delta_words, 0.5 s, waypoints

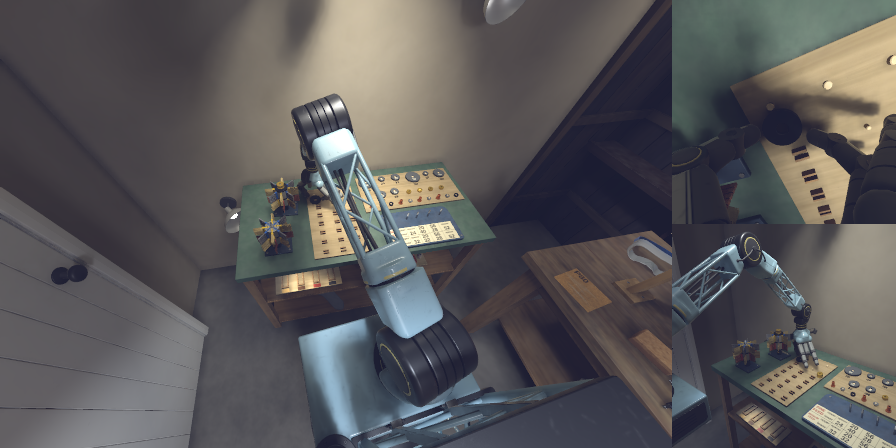R -102 867 853, 0 100 1, 97 0 -25, 59, tips 0 -42 167, 30 125 157, 0 40 168, -30 122 159. Camera 903, 0 79 62, 100 0 0

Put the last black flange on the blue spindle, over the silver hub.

R left 1 down 11 open 1t500500500i500500500m500500500r500504497
